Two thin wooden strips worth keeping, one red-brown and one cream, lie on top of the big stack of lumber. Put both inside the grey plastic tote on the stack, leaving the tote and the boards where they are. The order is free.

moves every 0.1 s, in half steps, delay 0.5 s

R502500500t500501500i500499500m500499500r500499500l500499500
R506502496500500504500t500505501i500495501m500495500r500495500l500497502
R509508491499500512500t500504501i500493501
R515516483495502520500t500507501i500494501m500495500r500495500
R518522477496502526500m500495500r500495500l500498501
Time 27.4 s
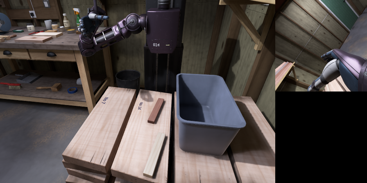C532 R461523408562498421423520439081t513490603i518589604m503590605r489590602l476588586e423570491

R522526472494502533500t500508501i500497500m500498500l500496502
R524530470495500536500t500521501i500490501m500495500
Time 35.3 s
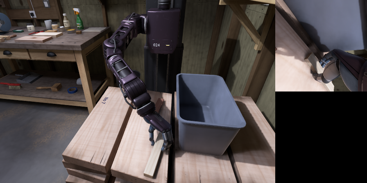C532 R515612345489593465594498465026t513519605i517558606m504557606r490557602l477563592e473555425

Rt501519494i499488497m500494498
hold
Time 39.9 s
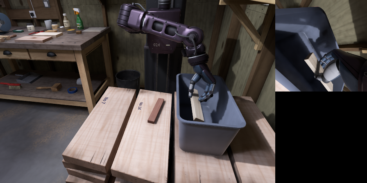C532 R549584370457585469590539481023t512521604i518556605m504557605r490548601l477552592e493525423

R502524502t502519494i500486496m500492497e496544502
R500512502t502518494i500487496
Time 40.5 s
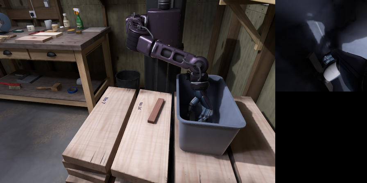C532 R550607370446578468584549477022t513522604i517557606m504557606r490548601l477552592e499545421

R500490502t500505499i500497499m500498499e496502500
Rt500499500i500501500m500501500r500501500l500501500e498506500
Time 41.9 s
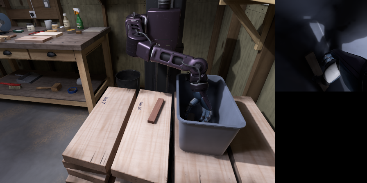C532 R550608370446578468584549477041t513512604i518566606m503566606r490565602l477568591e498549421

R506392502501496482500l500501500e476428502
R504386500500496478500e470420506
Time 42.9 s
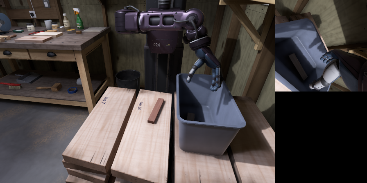C532 R551566371468589467595526480069t513498604i518580606m503580606r490581602l477580590e488526423

R415550540501510490500e405548545
R434576531501510492500
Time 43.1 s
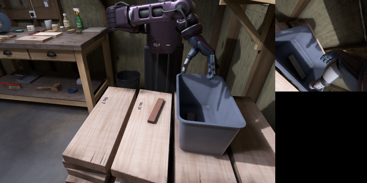C532 R545558373476591467596518480069t513498604i518580606m503580606r490581602l477580590e480523424

R455594521501508492500
R469606514501508492500
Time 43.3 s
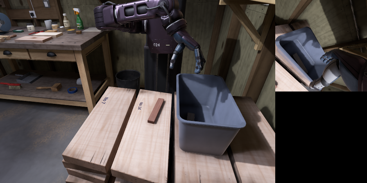C532 R535556377480592467597512478069t513498604i518580606m503580606r490581602l477580590e468523428

R477606512501508492500
R481598511499508492500
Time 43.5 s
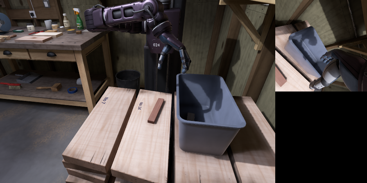C532 R526559382483593467596509474069t513498604i518580606m503580606r490581602l477580590e457525432

R485586509500508494500
R488570507500506496500
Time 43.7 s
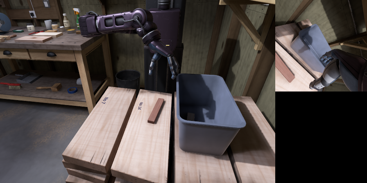C532 R519568384485594468596506471069t513498604i518580606m503580606r490581602l477580590e449531437

R492552507
R496528504500502498500
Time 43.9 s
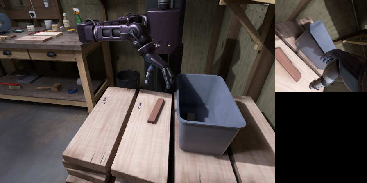C532 R516579386487594469595503469069t513498604i518580606m503580606r490581602l477580590e444538439

hold
hold
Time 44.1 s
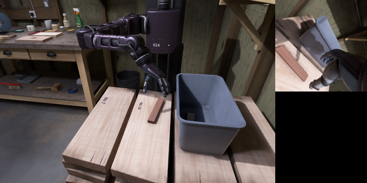C532 R514588387489594469594500466069t513498604i518580606m503580606r490581602l477580590e442545442

R504502504t500502500m500499500r500499500l500499501
R511514515t500511500i500489500m500490500r500489500l500495502
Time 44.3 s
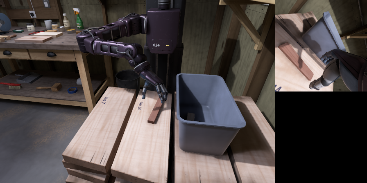C532 R513595387490595469593499464069t513498604i518580606m503580606r490581602l477580590e441550443

R518528527t500509501i500497501m500498500r500494500l500496501
R525540536t500504500i500498500m500497500r500497500
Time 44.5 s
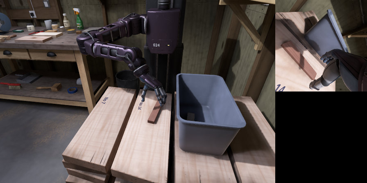C532 R513597387490595469593498464069t513498604i518580606m503580606r490581602l477580590e440552444

R525548538t500504500i500498500m500495500r500496500l500495501
R520548531i500494499m500495500l500497500e504526504
R513544519i500498500m500495500l499499499e504522504
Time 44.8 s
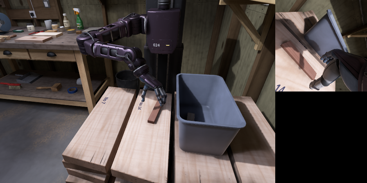C532 R513597387490595469593498464069t513498604i518580606m503580606r490581602l477580590e440552445

R507532510i500497500l499502499
R504524506t500510499i500497500m500496499
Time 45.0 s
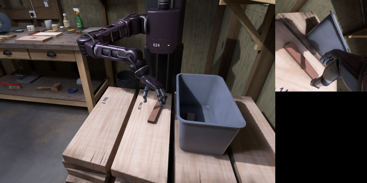C532 R514600390490595469593498464056t513505605i518574606m503574606r490574602l477577591e440554445

Rt499500500i500498500m500500499
R502504502t500498500l500502499
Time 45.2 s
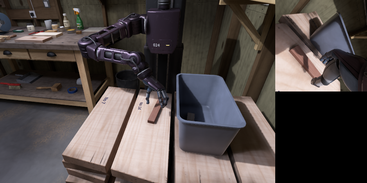C532 R517605394490595469593498464056t513506605i518575606m503574606r490574602l478573592e441557445

Rt500495500l499503499
Ri500500499
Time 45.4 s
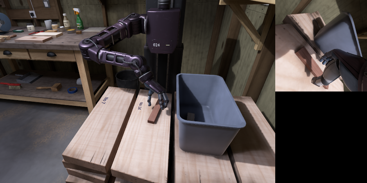C532 R518609396490595469593498464050t513509605i518571606m503571606r490571602l478569593e441559445

hold
Rt500505500i500496500m500495501r500495500l499502498
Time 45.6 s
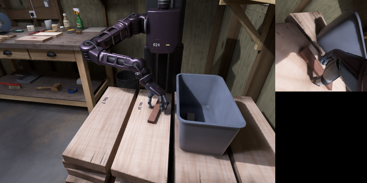C532 R518612396490595469593498464046t513511605i518570606m503569606r490570602l478569593e441561446

Ri500495500
Rm500495500r500495500
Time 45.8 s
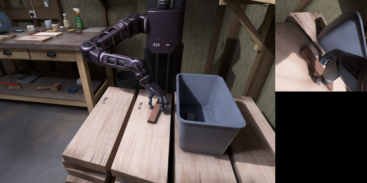C532 R518612396490595469593498464045t512511605i517570606m503569605r490570602l478569593e441561446

R502500500t500504500i500495500m500494500r500495500l500498499
Rt500504500i500495500m500494500r500495500l500495500
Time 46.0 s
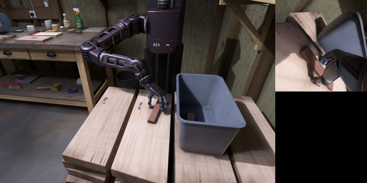C532 R518612396490595469593498464048t513509604i517570605m503570605r490570602l477569593e441561446

Rt500504500m500495500r500495500l500494500
Rt500504500i501495500m500494500r500494500l500494500
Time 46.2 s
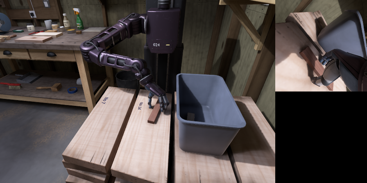C532 R518612396490595469593498464045t512511604i517569605m503568605r490568602l477570593e441561446

Rt500504500i501495500m500494500r500494500l500494500
Rt500504500r500494500l500494500
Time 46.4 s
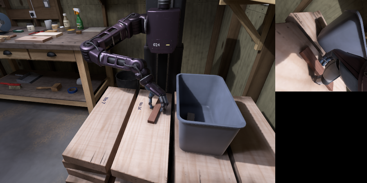C532 R518612396490595469593498464040t513513604i517567605m503565605r490565602l477570591e441561446

R500500502t500499500i500495500m500499500r500494500l500494500
Rt500499500i500495500m500500499r500494500l500495500
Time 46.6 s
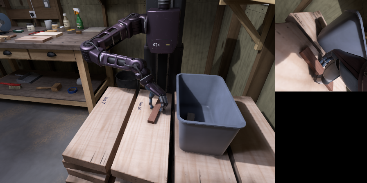C532 R518612396490595469593498464034t513516604i517565605m503561606r490562602l477567591e442561446

Ri500495500r500494500l500495500
Ri500495500r500494499l500495500
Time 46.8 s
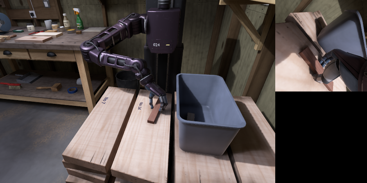C532 R518612396490595469593498464030t513518604i517563605m503558606r490558602l477563591e442561446

Ri500495500r500493499l500495500
Ri500495500r500498499l500495500
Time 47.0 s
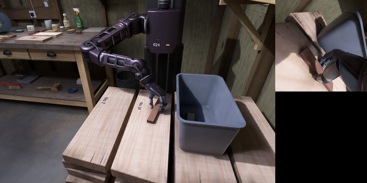C532 R518612396490595469593498464028t513518605i518561605m503556606r490555602l477559591e442561446

Ri500494500l500495500
Ri500493499l500495500
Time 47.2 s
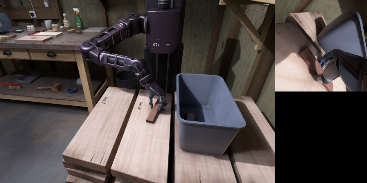C532 R518612396490595469593498464028t513517605i518558605m503556605r490552603l477556592e441561446

Rt501514498i500493498m500498500l500501500
Rt502525493i499488495m500495498r500498499
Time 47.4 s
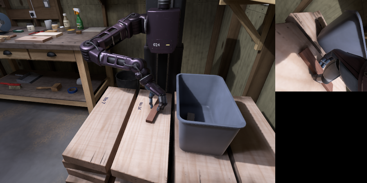C532 R518612396490595469593498464027t513516605i518555605m503556605r489550603l477553592e441561446

Rt503534488i499484493m500492497r500497499
Rt503531489i499483493r501495498
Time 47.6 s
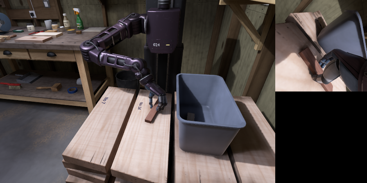C532 R518612396490595469593498464027t513515605i518554606m503556605r489548602l476550592e441561446

Rt502531489i500480493m501493498l500499500
R502500500t502530489i500480492
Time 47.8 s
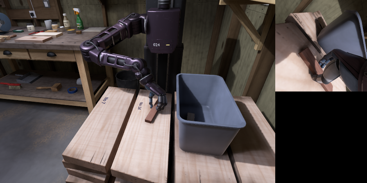C532 R518612396490595469593498464027t513515605i518553606m503556605r489548602l476547592e441561446

hold
hold
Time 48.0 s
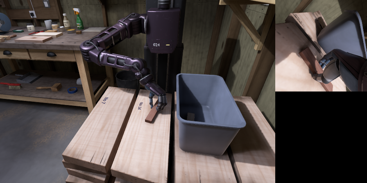C532 R518612396490595469593498464023t513518605i517554606m503554604r489549602l476550592e441561446

hold
hold
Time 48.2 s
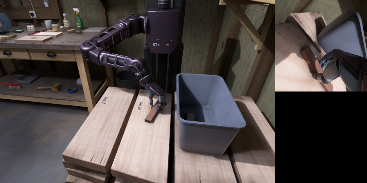C532 R518612396490595469593498464022t514519604i517554606m503554604r489550602l476550592e441561446

hold
hold
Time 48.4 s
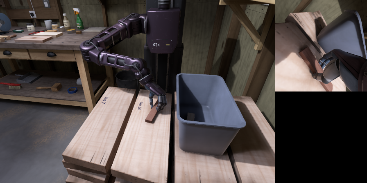C532 R518612396490595469593498464022t514518605i520553606m504554605r490550602l476549592e441561446

hold
R502496502
R502484502
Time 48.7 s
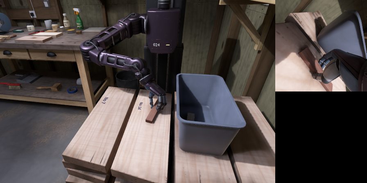C532 R518612396490595469593498464022t514518605i520553606m504553605r490550602l476549592e441561446

R502466500t502528490i496483493m500495498
R502448500t501523493i496486495m499497499
R502428502500498500500
R502410502
R504398500500498500500
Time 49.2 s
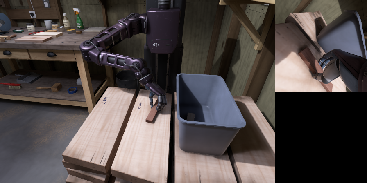C532 R518611396490595470593498464022t514518605i521553606m504553605r490550602l476549592e441561446

R504396500500496500500t501524493i500484495m501496499
R510396497t501523494i500485495
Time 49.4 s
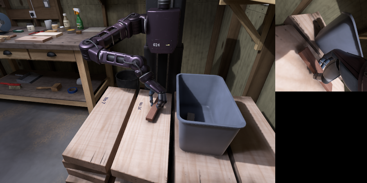C532 R518608396490595469593498464022t514518605i519553606m504554605r490550602l476549592e441560446

R516398493502494500500
R533408480502492498500t500523493r500496498e526440476
